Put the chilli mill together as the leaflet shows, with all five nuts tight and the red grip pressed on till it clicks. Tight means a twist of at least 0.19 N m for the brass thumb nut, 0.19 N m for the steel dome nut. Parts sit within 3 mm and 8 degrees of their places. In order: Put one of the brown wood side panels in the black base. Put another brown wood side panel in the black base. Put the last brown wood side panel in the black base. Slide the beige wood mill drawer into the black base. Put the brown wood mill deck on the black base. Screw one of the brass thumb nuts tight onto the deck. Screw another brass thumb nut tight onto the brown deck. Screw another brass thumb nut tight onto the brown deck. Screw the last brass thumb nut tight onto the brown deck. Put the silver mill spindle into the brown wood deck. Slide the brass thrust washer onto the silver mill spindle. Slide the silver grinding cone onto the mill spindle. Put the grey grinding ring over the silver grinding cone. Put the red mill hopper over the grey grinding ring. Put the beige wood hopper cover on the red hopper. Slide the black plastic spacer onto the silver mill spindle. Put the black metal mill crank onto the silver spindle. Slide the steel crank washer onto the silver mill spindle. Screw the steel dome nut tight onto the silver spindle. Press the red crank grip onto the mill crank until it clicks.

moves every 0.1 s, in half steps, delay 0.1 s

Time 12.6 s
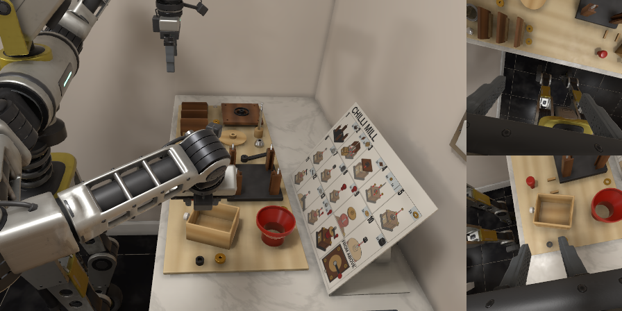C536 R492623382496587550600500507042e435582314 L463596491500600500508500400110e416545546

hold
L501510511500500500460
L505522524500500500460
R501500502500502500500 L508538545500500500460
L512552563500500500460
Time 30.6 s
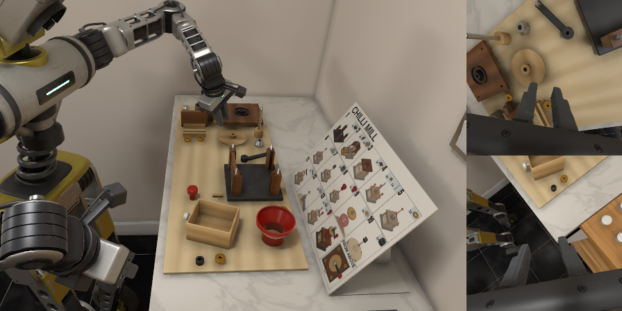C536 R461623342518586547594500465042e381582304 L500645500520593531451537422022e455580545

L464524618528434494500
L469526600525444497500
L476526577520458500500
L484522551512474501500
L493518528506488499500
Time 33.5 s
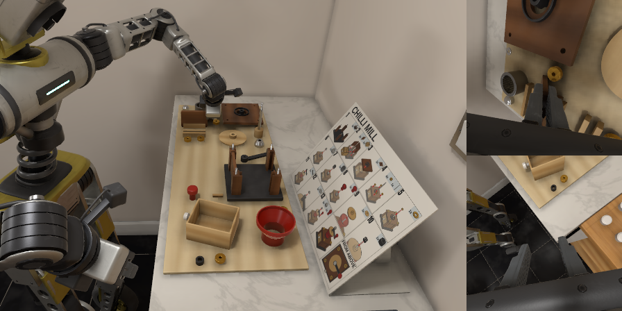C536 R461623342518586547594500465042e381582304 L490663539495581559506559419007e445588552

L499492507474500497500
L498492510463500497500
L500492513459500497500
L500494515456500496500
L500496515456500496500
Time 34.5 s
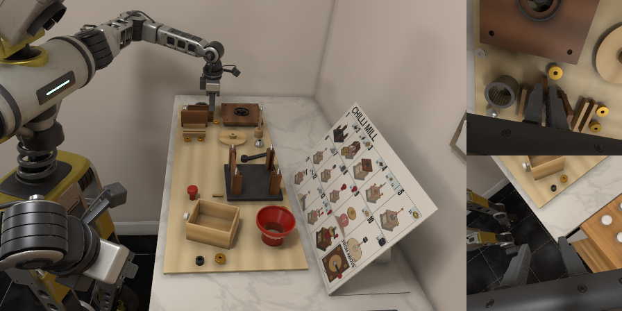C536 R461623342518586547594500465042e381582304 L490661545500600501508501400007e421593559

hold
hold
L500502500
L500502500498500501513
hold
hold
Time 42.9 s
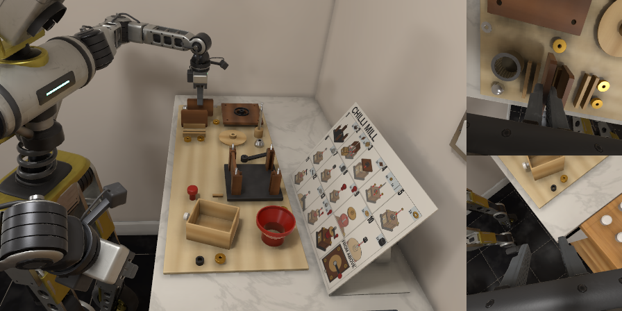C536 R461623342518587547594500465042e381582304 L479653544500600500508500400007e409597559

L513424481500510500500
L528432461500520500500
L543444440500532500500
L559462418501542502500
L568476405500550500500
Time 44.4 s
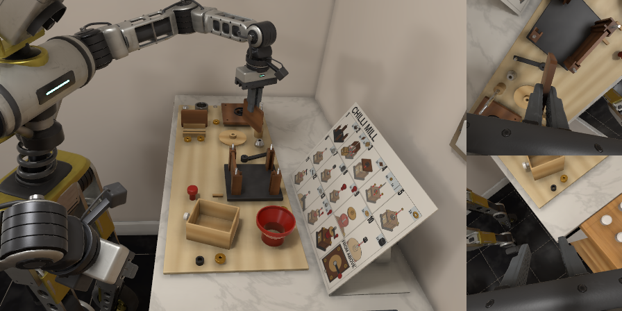C536 R461623342518587547594500465042e381582304 L524625479499600500411499455007e471575527

L559518418499544498500
L546532437501534497500
L532542463501522497500
L517544484499510498500
L507532497
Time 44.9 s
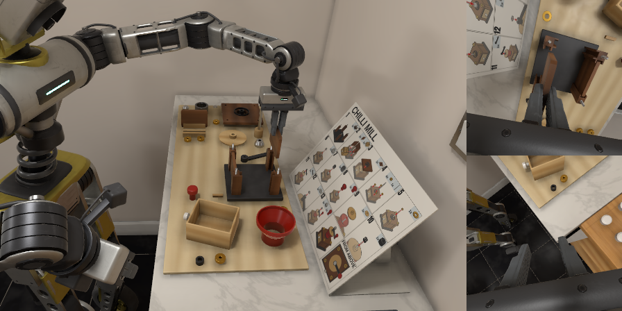C536 R462623342518587547594500465042e381582304 L538631458499600500400499490007e483577504

L503518501500500500500
L501508502
L500504500
hold
hold
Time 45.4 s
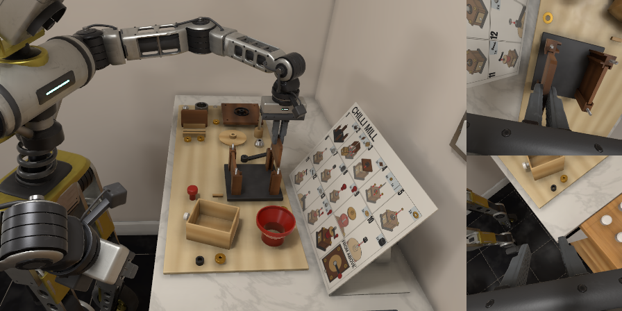C536 R462623342518586547594500465042e381582304 L539636458500600500400500492007e483580503

L499504503
L499512503
L499524503
L501536502
L500550500e500514500
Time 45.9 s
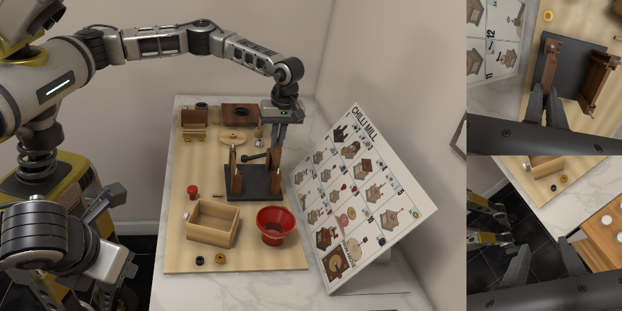C536 R461623342518586547594500465042e381582304 L539640458500600500400500492007e483581504

L500562500
L500562500
L500556500
L500538500
L500520500
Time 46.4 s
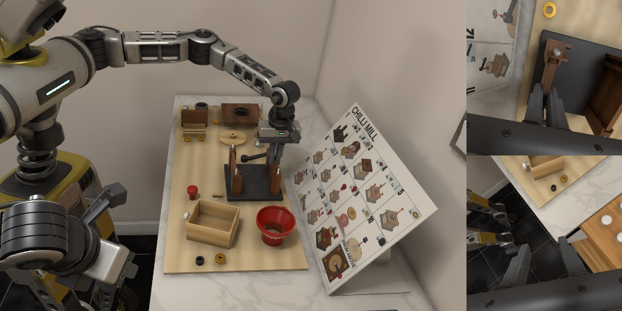C536 R462623342518587547594500465042e381582304 L539655458499600500400499492007e484587503

hold
hold
hold
L500500500500500500525
hold
hold
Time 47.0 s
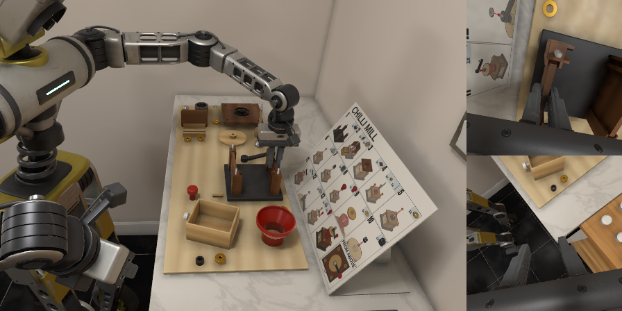C536 R461623342518586547594500465042e381582304 L539657458500600500400500492011e484589502

hold
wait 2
L500490500
L499478503
L492460510500494500500
L481448522500488500500
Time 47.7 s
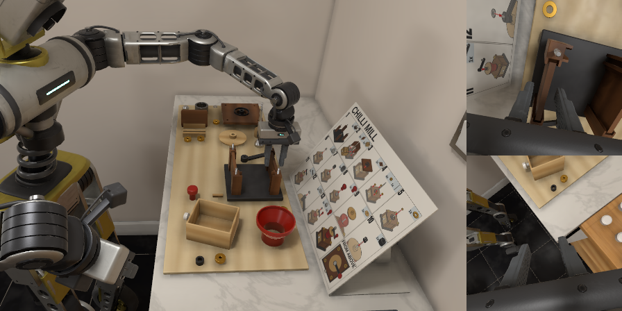C536 R462623342518586547594500465042e381582304 L539655458500600500400500492032e484587503

L466446540500476500500
L452454558500466500500
L437472573500456500500
L429488584500450500500
L424500588501446502500
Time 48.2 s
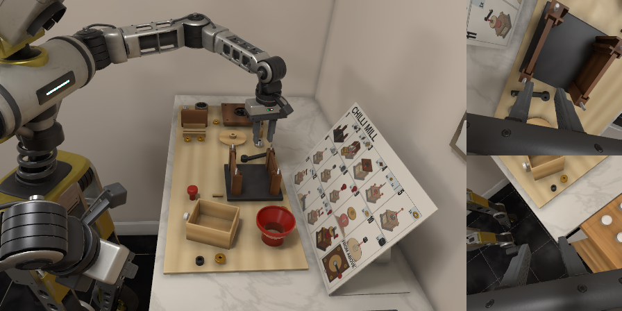C536 R462623342518586547594500465042e381582304 L528642471501600500406501466032e476581521

L422504589499446503500
L421508592499446503500
L421508592501446502500
L421508592501446502500
L422506589500446500500
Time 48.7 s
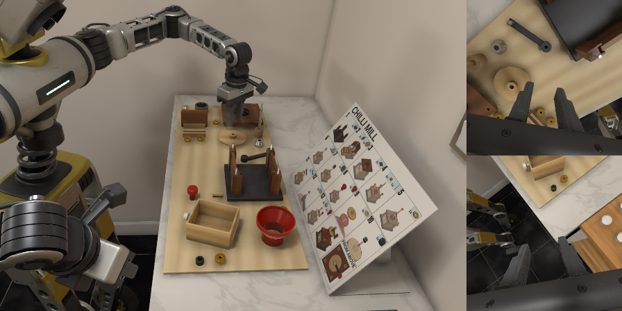C536 R461623342518586547594500465042e381582304 L507643495500600500434500425032e455584545

L422506589500446500500
L422508589501446502500
L424508588501446502500e386532526
L427508585501450502500e389532518
L438514571501458502500e407526508
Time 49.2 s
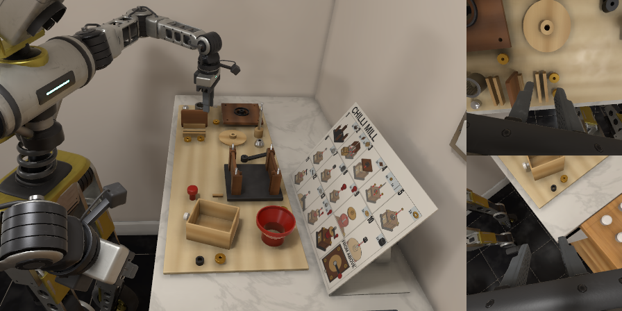C536 R461623342518586547594500465042e381582304 L488645518501600500476500403032e424591559

L451516556501468502500
L472514535501480502500
L486512517500490500500
L494508507500496500500
hold
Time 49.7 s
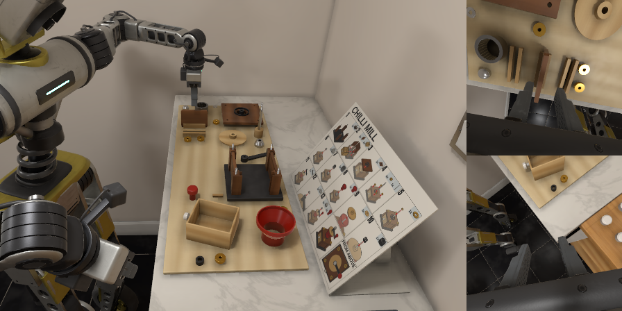C536 R461623342518586547594500465042e381582304 L474648533500600500507500400032e407595559

hold
hold
L501506502
L501516502
L502530504
L502542504501500502500
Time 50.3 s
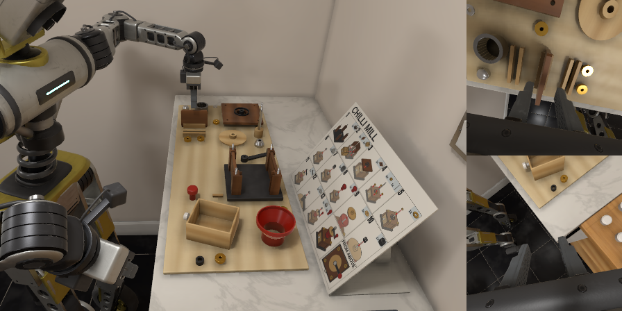C536 R461623342518586547594500465042e381582304 L474651534500600500508500400032e407595559

L501544502
L501536502
L498524501
L500512500
L500504500
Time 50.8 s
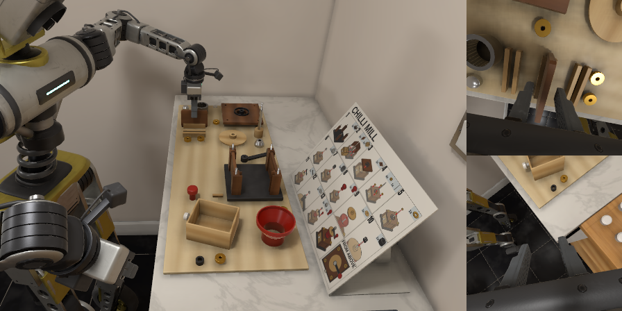C536 R461623342518587547594500465042e381582304 L474661534499600500508500400032e409593560

L500502500
hold
hold
L500498500500500500468
hold
L500500500
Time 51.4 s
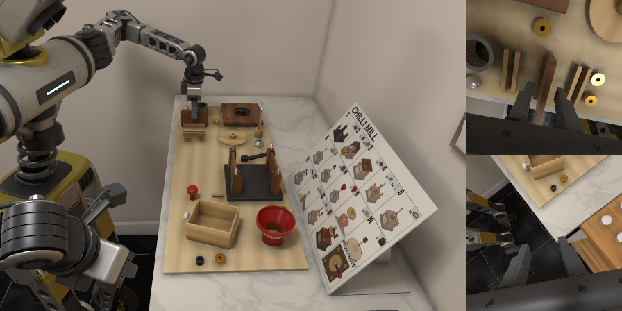C536 R461623342518586547594500465042e381582304 L474661534499600500508500400021e409593560

hold
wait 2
L500494500
L500486500
L501472497e497508499
L504458494e496510500
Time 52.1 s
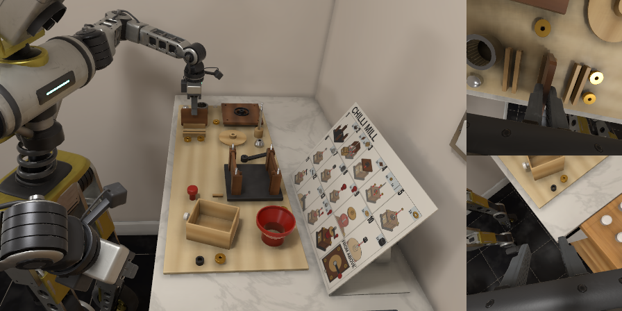C536 R461623342518587547594500465042e381582304 L474659534499600500508500400007e408593560

L512444479
L522438461
L537442437
L547448416
L553452405
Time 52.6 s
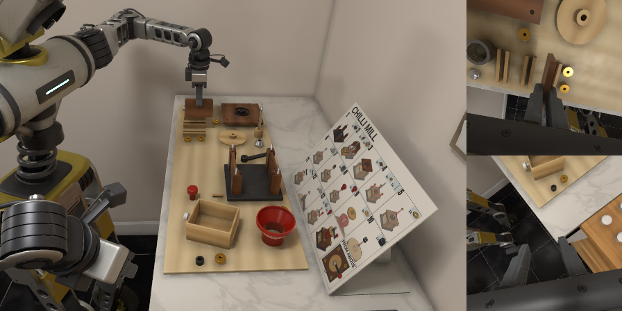C536 R461623342518587547594500465042e381581304 L479645525500600500508500400007e416593560

L556456401
L557458399
L557458399
L557458399
L557460399
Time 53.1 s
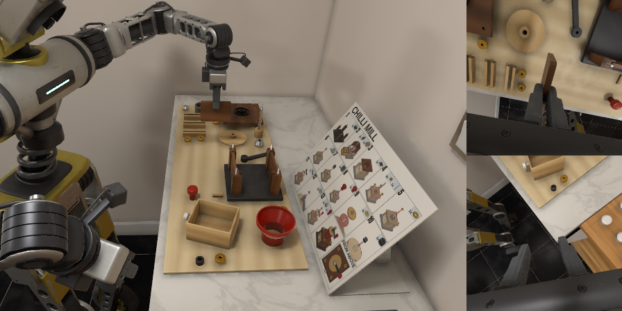C536 R462623342518587547594500465042e381581304 L494633498499600501508501400007e446583551

L559470398e586462425
L560478395
L559486394
L559496394
L560502395
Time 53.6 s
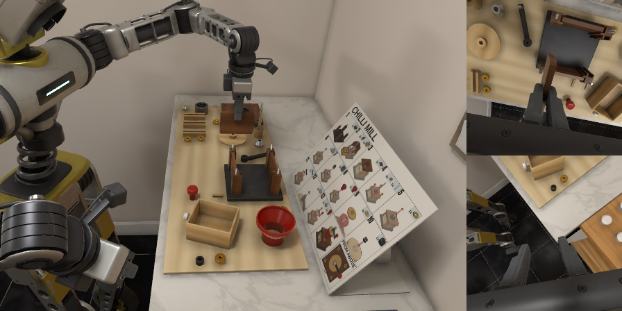C536 R461623342518587547594500465042e381582304 L512625467499600501508501400007e470574529

L557506399
L549520416
L539534436
L524544462
L512546483
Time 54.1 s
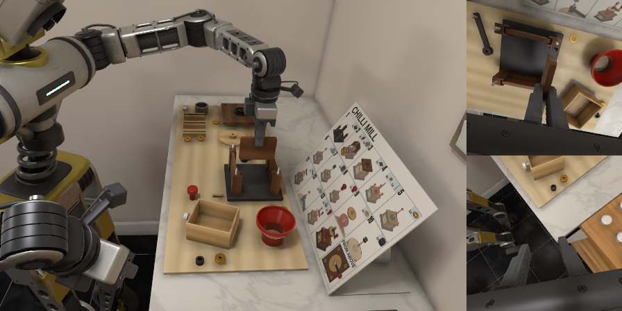C536 R462623342518587547594500465042e381582304 L524629445499600500508501400007e482575503

L505534496
L502518499
L500508500
hold
hold
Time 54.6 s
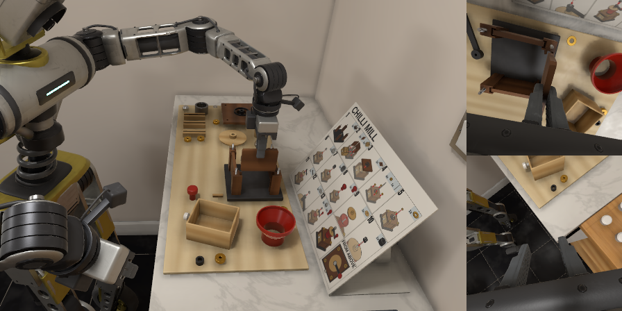C536 R461623342518586547594500465042e381582304 L526636442499600500508500400007e484578500

L499506503
L499512503500498500500
L500524500
L500536500
L500552500
L500562500
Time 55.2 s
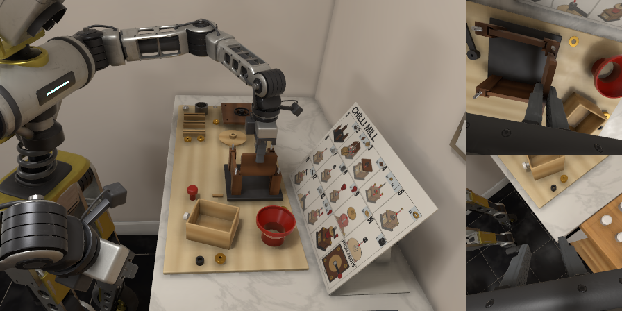C536 R461623342518586547594500465042e381582304 L526641442499600500509500400007e484581500

L498562501
L500554500
L501536502
L501520502
hold
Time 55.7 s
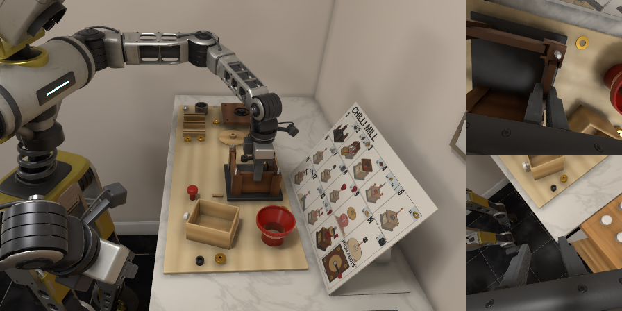C536 R462623342518587547594500465042e381582304 L526656442499600500508500400007e484588499

hold
L498502501500500500515
hold
L500500500
hold
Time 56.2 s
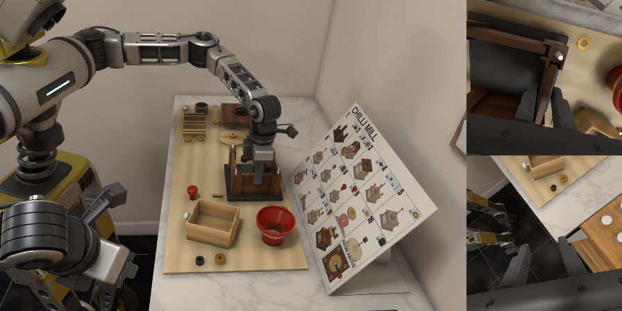C536 R461623342518586547594500465042e381582304 L526657442499600500508500400022e484588500

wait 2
Re500498500 L500488500e501486497
L499474498
L497452497500506500500
L490434493500512500500
L479428483500528500500
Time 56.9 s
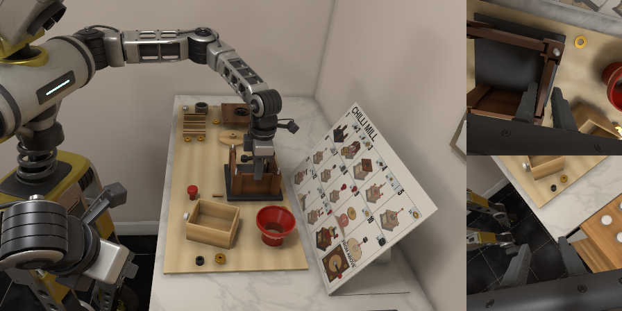C536 R462623342518587547594500465042e381582304 L525651442499600500507500400022e484585500

L467438476500544500500
L455458466500560500500
L448480460500570500500
L444494455500574500500
L444500455500576500500
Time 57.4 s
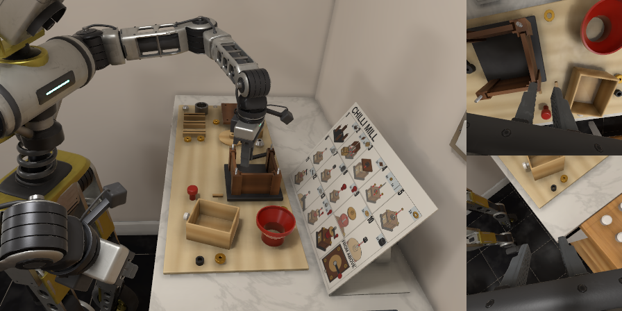C536 R461623342518587547594500465042e381582304 L515638435500600500462500408022e484578499

L443508458501576502500
L443514458501576502500
L442520456500576500500
L442526456500576500500
L445530457500576500500e504510465
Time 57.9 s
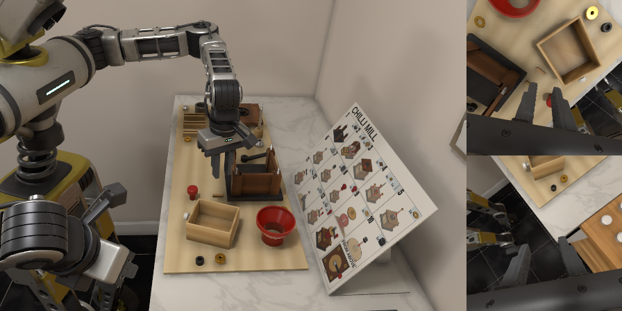C536 R461623342518587547594500465042e381582304 L500640423500600501410500457022e485580493

L448530458498572501500e502508466
L454530466498562501500
L463528473500548500500
L476524482500530500500
L490518492500516500500
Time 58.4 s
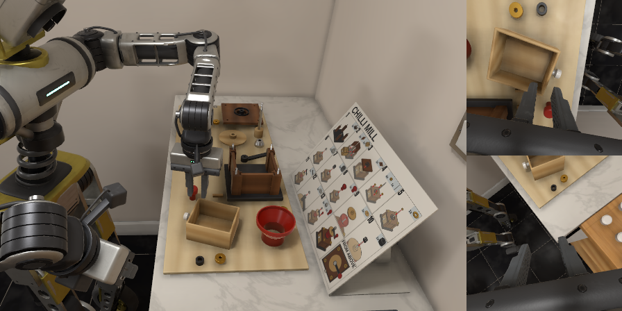C536 R461623342518587547594500465042e381582304 L486648413500600500402500518022e485583484

L497510497
hold
hold
hold
L501506502
L501516502
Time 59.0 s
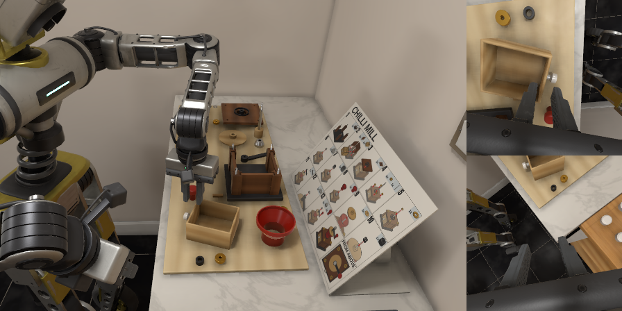C536 R461623342518586547594500465042e381582304 L485651411500600500403500525022e486584482

L500530500
L500540500498500501500
L498542501
L501536502
L500524500
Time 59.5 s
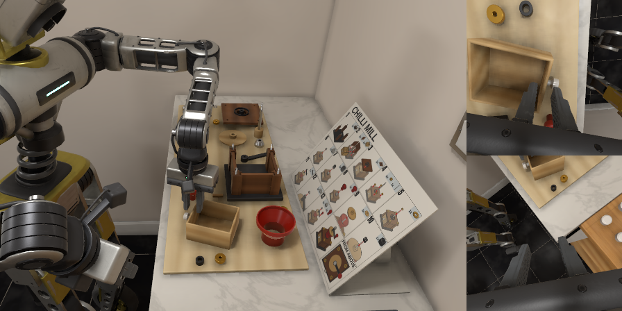C536 R461623342518587547594500465042e381582304 L485659412500600500403500524022e486589482

L500512500
hold
hold
hold
L500500500500500500478
hold
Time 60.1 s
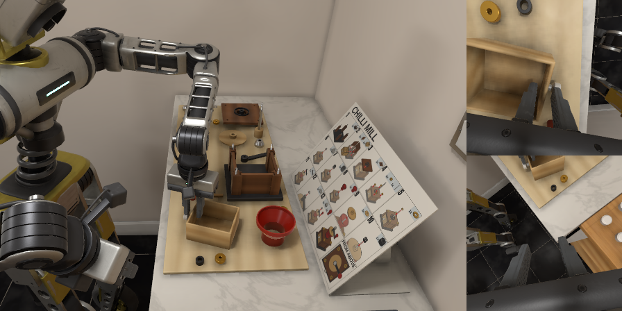C536 R461623342518587547594500465042e381582304 L485662412500600499403500524022e486591482

hold
hold
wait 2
L500494500
L500484500
L501462502500502500500
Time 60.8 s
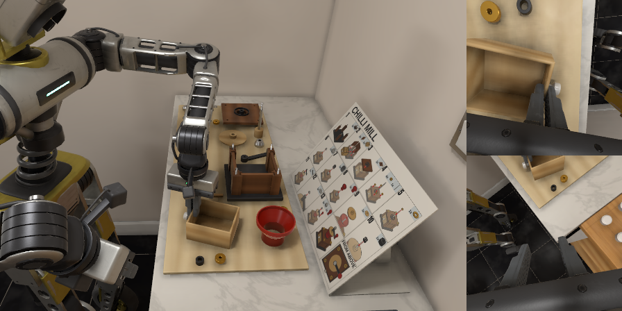C536 R462623342518587547594500465042e381582304 L485662412500600500403500524004e486591482

L503440505500504500500
L509416514500508500500
L516402526502514499500
L526400541500524500500
L535410557500534500500
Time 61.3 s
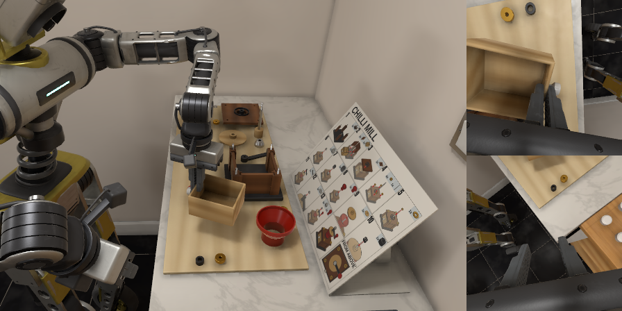C536 R462623342518586547594500465042e381582304 L487644415500600500405500531004e485582487

L547430573500542500500
L554450583500548500500
L559472594502554499500
L561486599502558499500e480500571
L565496602500560500500e476502568
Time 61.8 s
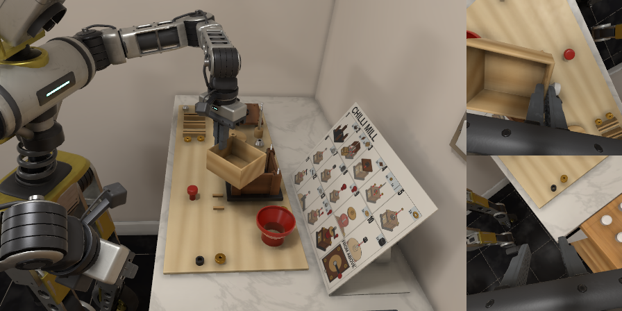C536 R462623342518586547594500465042e381582304 L501627438500600500429500571004e482576505

L565500602500560500500
L562502601502560499500
L560506596502558499500
L550520580500548500500
L539532561500536500500
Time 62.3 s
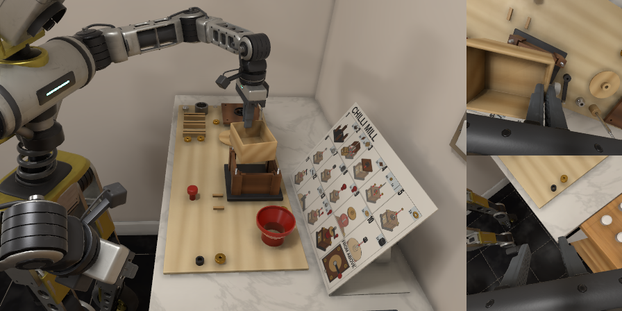C536 R461623342518586547594500465042e381582304 L517627463499600500472500596004e476579521

L525542539501524497500
L513542518499512498500
L504532505500504500500
L500518500
hold
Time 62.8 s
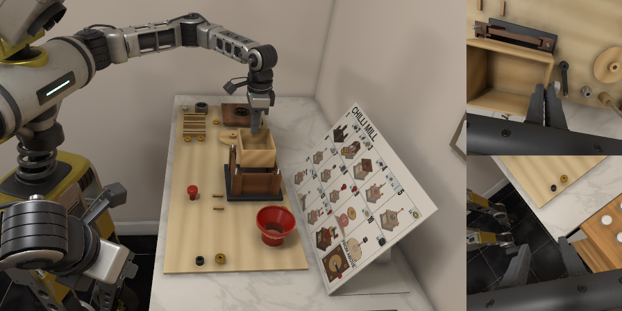C536 R462623342518587547594500465042e381582304 L523637473499600500492500600004e474583525

L500500500
hold
hold
L499504498
L501512497497502499500
L502524499
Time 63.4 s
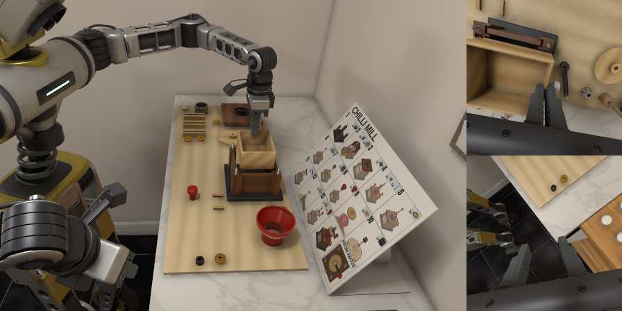C536 R462623342518587547594500465042e381582304 L523638473499600500491500600004e474584525

L503536501
L500550500
L500560500
L500562500
L500554500
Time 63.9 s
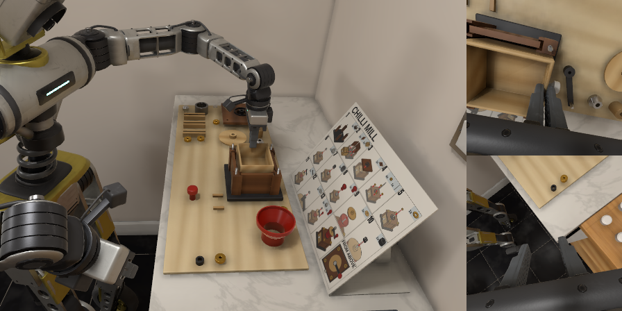C536 R462623342518587547594500465042e381582304 L524652473500600499492501600004e474588525

L500536500e501508497
L500518500e503498497
L500510500e500498500
Le500504500
hold
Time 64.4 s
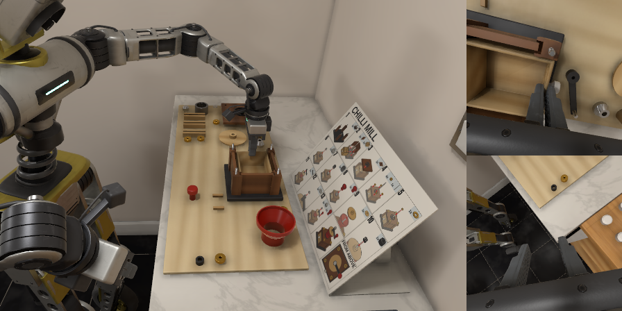C536 R461623342518586547594500465042e381582304 L524657473500600499492501600004e475590524

hold
L500510500500500500521
hold
hold
hold
